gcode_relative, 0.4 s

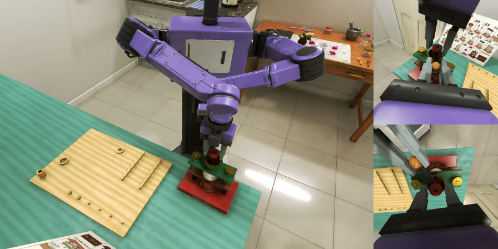R 546 -1 1018, 0 0 -100, 36 93 0, 42. L 477 -1 1015, 94 1 -34, 1 -100 0, 22. Base. Camera 978 -98 1553, -72 1 -69, 0 100 2

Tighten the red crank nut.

T1 G91 G1 X-0.3 Y0.5 Z-0.1 A0.0 B-0.1 C47.0 S42.3
